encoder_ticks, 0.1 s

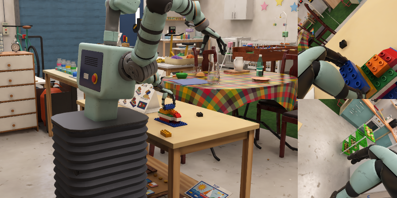R joints 28 147 2 126 137 -72 85, 372 -312 434, 0 0 -100, 91 -42 0, 81, tips 13 -10 103, 18 89 104, 3 90 105. L joints 44 47 -48 120 57 -99 98, 474 135 96, 2 -7 -100, -100 3 -2, 59, tips 13 -4 105, 18 -77 107, 3 -75 105. Torso joints 249. Base. Camera -724 -1472 563, 54 82 -21, 83 -55 0
2370,3718,2074,3480,3601,1232,3020,81,13,-10,103,18,89,104,3,90,105,2553,2584,1503,3417,2698,922,3162,59,13,-4,105,18,-77,107,3,-75,105,249,0,0,2048

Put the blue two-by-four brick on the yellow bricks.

2369,3718,2074,3480,3601,1233,3020,81,13,-10,103,18,89,104,3,90,105,2545,2585,1503,3416,2681,943,3152,44,13,-20,105,18,-73,109,4,-64,104,249,0,0,2048
